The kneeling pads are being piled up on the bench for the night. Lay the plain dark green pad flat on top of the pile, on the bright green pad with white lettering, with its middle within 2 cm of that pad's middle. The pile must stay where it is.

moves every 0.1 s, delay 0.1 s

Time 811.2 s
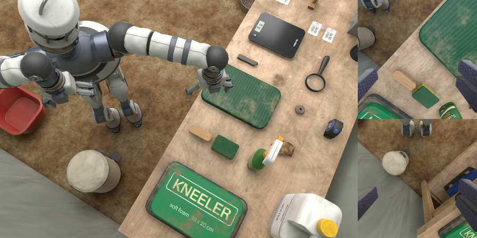C573 R415694329500600500597500526120e352661330 L525712344500600500597500526120e460658364

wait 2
R506504499502500497500 L505505503500500500494e503503496
R513509499504500493494 L512511507500500500483e507507491
R523516498507499489500 L521519512e515512487
R530520498509499485496 L528525516500500500472e521516485
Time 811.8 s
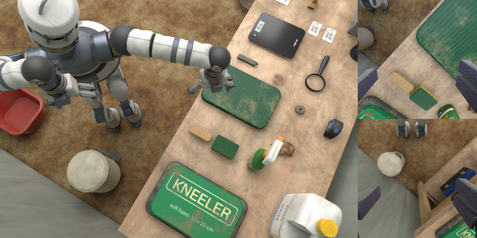C573 R418696329506600503596494526114e352662328 L528714346500600500597500526119e461659362

R534524499510499482500 L532529520e526521483
R536525499510500480496 L535531521500500500488e530524483
R536525500510500480500 L535532521e532522490
R537525501509500479496 L535532521500500499491e533517499
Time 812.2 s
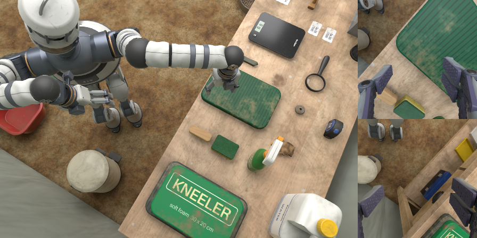C573 R431706329528595516592469524105e350669321 L540725353499600500597501526082e471666356

R537526501509500479500 L534531521
R536525502508501479496 L531527519500499499497
R536525502508501479500 L524521515
R535526503507501478496 L517515510500500499500
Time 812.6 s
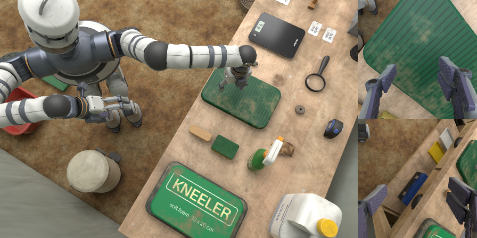C573 R445715329552582526580443519097e349678313 L553737361499600500597501526070e485672357

R534526503506501478500e499534482 L509508504
R533526504506502478495e502535483
R533526505506503479500e505534487
R532527506505503478496
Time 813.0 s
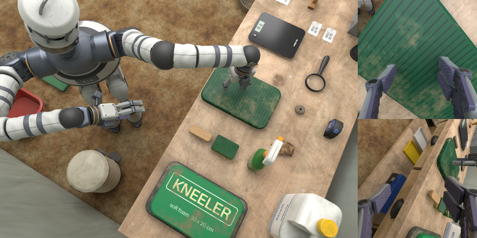C573 R459726330573561531561422512087e350691306 L556740363500600500597500526070e489674359

R532526508504504478500
R531528510504505478494
R531527514504506479500e535480513 L500500500
R529526515502507479495
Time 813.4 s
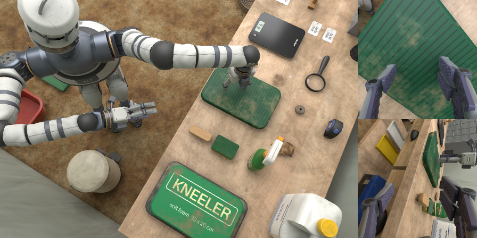C573 R472736334588536530537407504077e355700304 L556740362500600500597500526070e489674359

R527526513500510481500
R526525513499514483496
R524524515499516485500 L500500500
R522521516498516487500e542532514
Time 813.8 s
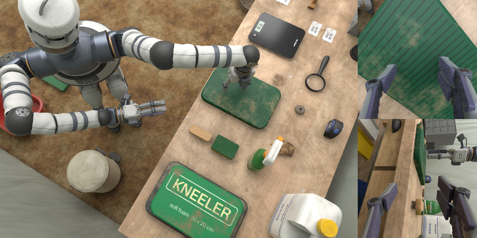C573 R482745340598513518513401499067e375694312 L556740363500600500597500526070e489674359

R516516514498513490500e529536508
R511511511498510493500e518530505
R505506506499506497500
R502502503500503499497
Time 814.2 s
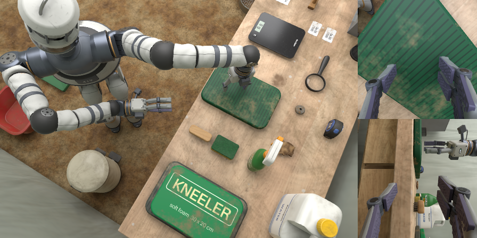C573 R488751345600500502500400500067e387706316 L556740363500600500597500526070e489674359

hold
hold
hold
hold
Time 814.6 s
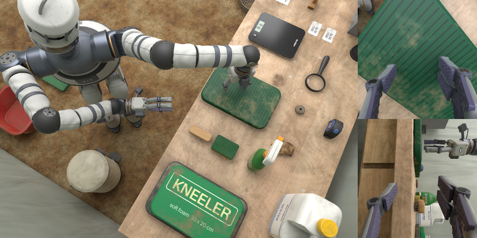C573 R488751345600500501500400500066e388707316 L556740363500600500597500526070e489674359

hold
hold
L500506500
L500512500
L500516500
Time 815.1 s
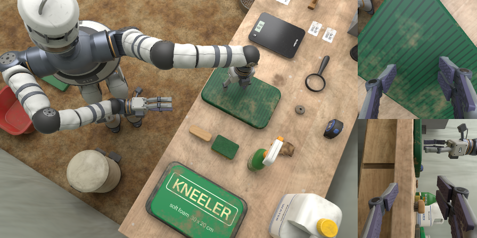C573 R488751345600500501500400500064e388707316 L556741363500600500597500526070e489674359

L499514499e501507494
L491509496
L482505491
L473503486
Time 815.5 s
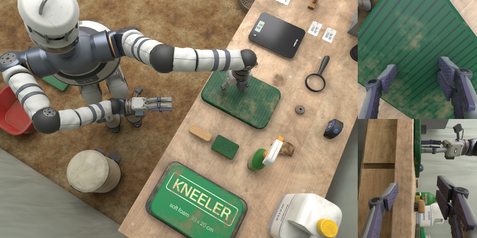C573 R488752345600500501500400500064e388708316 L554745362500600500597500526070e489676357

L466502483
L464502482
L465502483e468496487
L468502485e471499488
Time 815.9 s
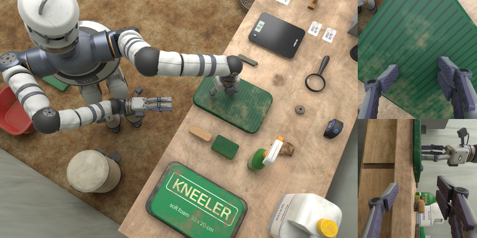C573 R488751345600500501500400500064e388708316 L542745356501600500597499526070e477672353

L475500488
L486491493
L494481497
L499482499
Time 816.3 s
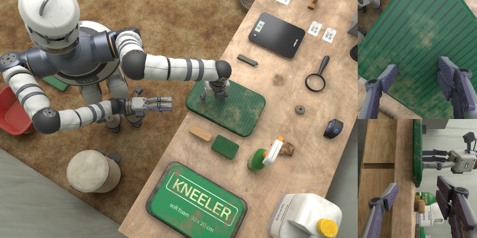C573 R488751345600500501500400500064e388708316 L534743352500600500597500526070e468672349

L500491500
L500499500
hold
hold
R507500504500501500500e504507502 L503485506
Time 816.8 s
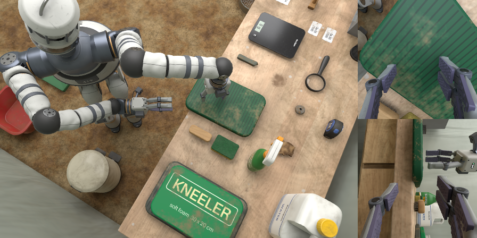C573 R488751345600500501500400500064e388708316 L534740352500600500597500526070e467670350

R515500509500502500497e508515504 L507470511
R523500515499503500500e511523506 L509459515
R526501516500503500489e513527509 L509460515e507493510
R526501516500503500500e513531510 L508459515e509499504
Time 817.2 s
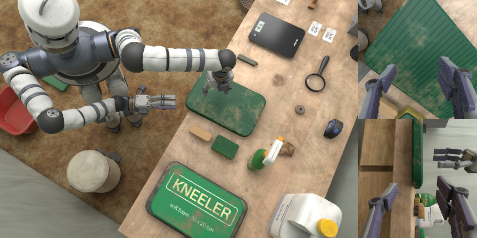C573 R493751348600500498500400500064e391712317 L536730355500600500597500526070e468667354

R524501515500503500485e508540508 L508463514e510500504
R521500512500503500500e503547507 L505475510e508500504
R517500509500502500500e499547507 Le504499503
R510500504e498532505
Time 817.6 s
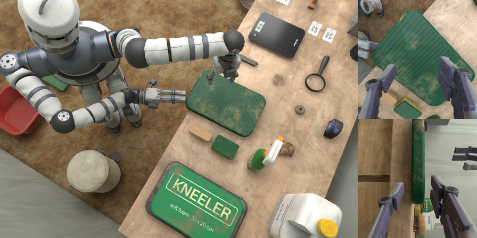C573 R503751354600500494500400500045e394727321 L538716360500600500597500526070e471666356

Re498515502
hold
R499500501500500500468
hold
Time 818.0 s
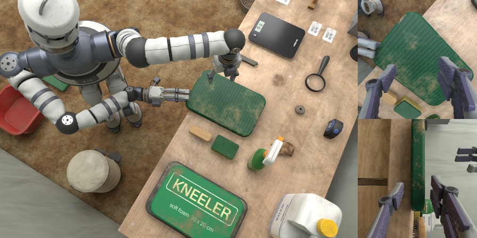C573 R505751355600500493500400500045e394735322 L538716361500600500597500526070e471666356

R500501500
hold
hold
hold
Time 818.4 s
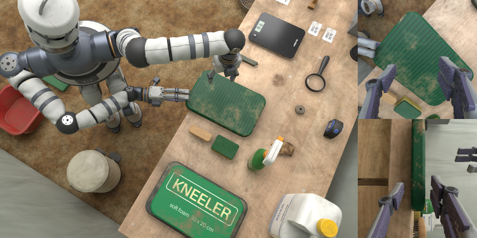C573 R505752355600500493500400500040e394735322 L538716360500600500597500526070e471666356

hold
hold
R500498500
R499491499500500500491
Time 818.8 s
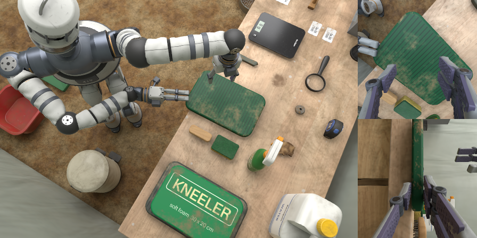C573 R505752355600500493500400500020e394735322 L538716360500600500597500526070e471666356

R498483497
R496475493
R494471489
R490471482
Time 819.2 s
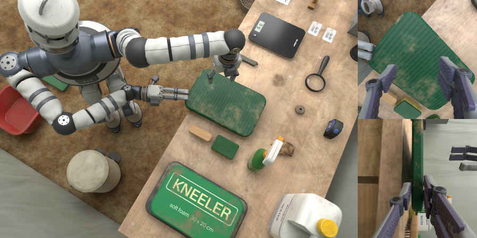C573 R504745354600501493501400500020e393730320 L538716360500600500597500526070e471666356

R488473478
R488478479
R491484484
R495491492
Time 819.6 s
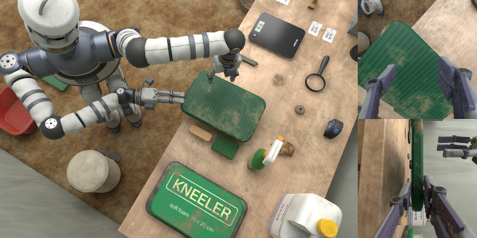C573 R500735346600501494501400500020e387722314 L538716360500600500597500526070e471666356

hold
hold
hold
R496499491
R490497480500500498500
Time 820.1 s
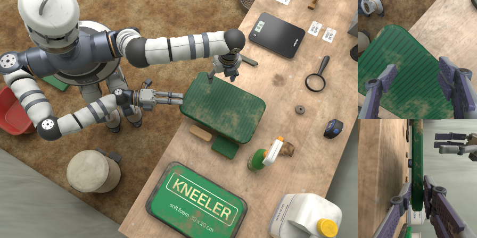C573 R499734345600501493501400500020e385720313 L538716360500600500597500526070e471666356

R482494465
R477494456
R474495448
R473498446
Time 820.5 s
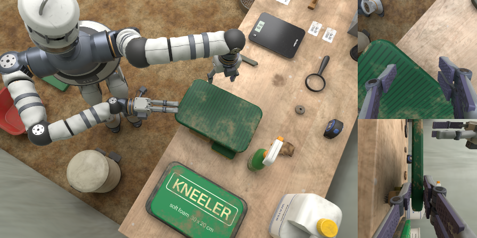C573 R493732333600500494500400500020e376720308 L538716360500600500597500526070e471666356

R473499444
R474500443
R476500443
R478500443
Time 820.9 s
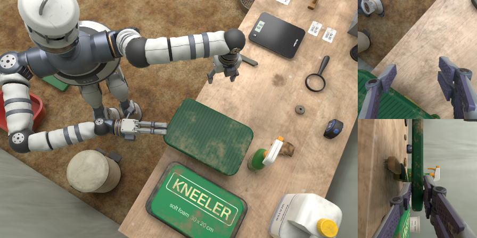C573 R483732312600500495500400500020e359723302 L538716360500600500597500526070e472666356

R481500442
R484500440499502499500
R487500440499503499500
R490500439
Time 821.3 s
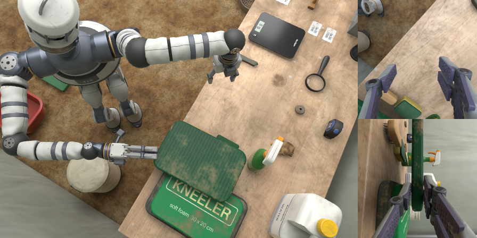C573 R475732289600500495500400500020e351730301 L538716360500600500597500526070e471666356

R492502440500503499500
R494504442
R496508449
R498511460
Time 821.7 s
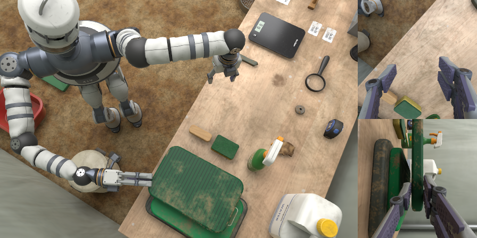C573 R471733266600500493500400501020e355737303 L538716360500600500597500526070e471666356

R500514475
R501514489500502499500
R502510497
hold
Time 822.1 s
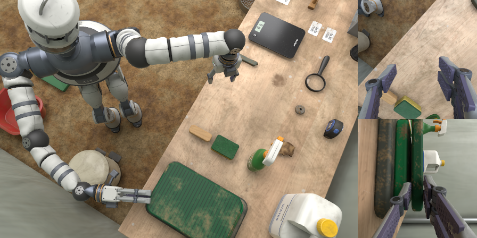C573 R470738254600500492500400500020e364738306 L538716360500600500597500526070e471666356

hold
R500499501
hold
hold
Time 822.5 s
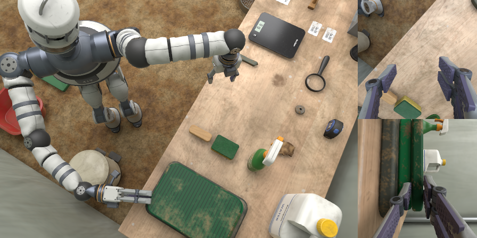C573 R471739254600499491499400500020e364739306 L538716360500600500597500526070e471666356

R500500500500500500518
hold
hold
hold
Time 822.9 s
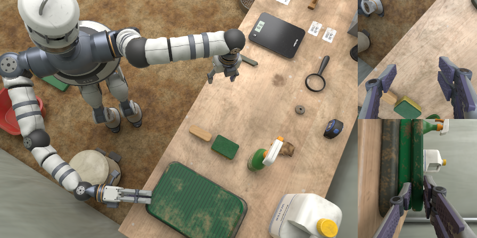C573 R471739254600500491500400500023e364738306 L538716360500600500597500526070e471666356

hold
hold
R497500502
R491499505
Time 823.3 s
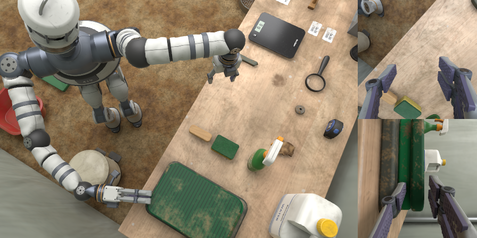C573 R471739254600500491500400500038e364739306 L538716360500600500597500526070e471666356

R483496510500500500515
R475492514
R471488517500500500533
R470485517
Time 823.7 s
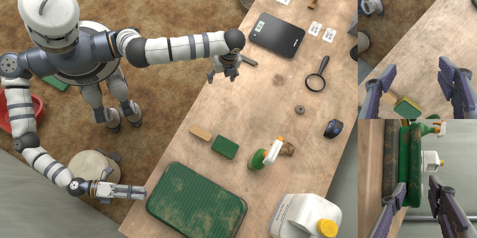C573 R464737258600500491500400500041e354740304 L538716360500600500597500526070e472666356

R474485516500499500531
R480488512
R488492508
R495496504
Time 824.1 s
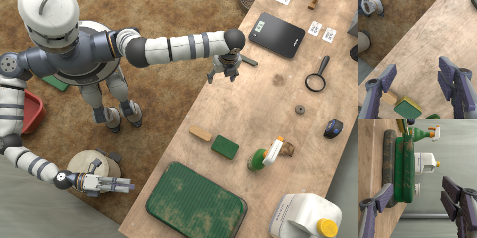C573 R454732264600500490500400500080e339737302 L538716360500600500597500526070e472666356

hold
R500499500
hold
hold
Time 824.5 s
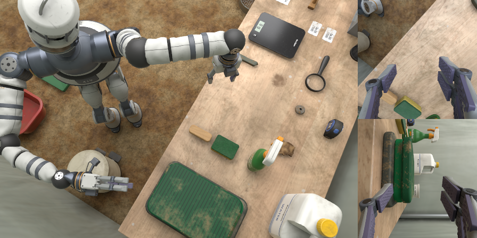C573 R453731264600500491500400500080e337736302 L538716360500600500597500526070e471666356

hold
hold
hold
hold
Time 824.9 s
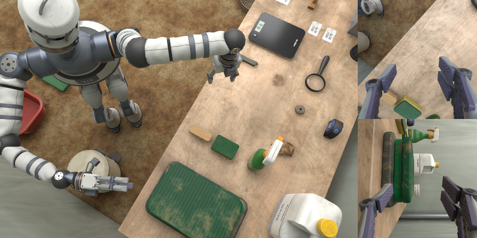C573 R453731264600500491500400500080e337736302 L538716360500600500597500526070e471666356

hold
hold
hold
hold
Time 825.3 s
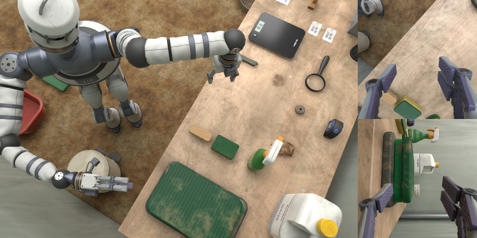C573 R453731264600500491500400500080e337736302 L538716360500600500597500526070e471666356

done
